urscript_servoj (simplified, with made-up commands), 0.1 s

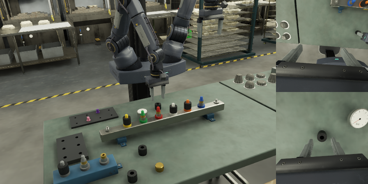R joints -25 46 -13 114 -21 28 35, 401 -100 892, 0 0 -100, 0 -100 0, 50. L joints -12 7 4 97 -20 82 19, 395 208 1185, 0 0 -100, 0 -100 0, 110. Torso joints 585. Base. Camera 1429 -552 1437, -86 29 -41, 34 94 -7
right: servoj([-0.4438, 0.8032, -0.2338, 1.9920, -0.3747, 0.4808, 0.6114])
right: rq_move(139)
left: servoj([-0.2016, 0.1251, 0.0638, 1.6942, -0.3487, 1.4277, 0.3339])
left: rq_move(0)
set_torso([0.585])
set_base([0.000, 0.000, 0.0000])

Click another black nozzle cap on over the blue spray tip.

right: servoj([-0.4502, 0.8209, -0.2414, 1.9891, -0.3777, 0.4715, 0.6194])
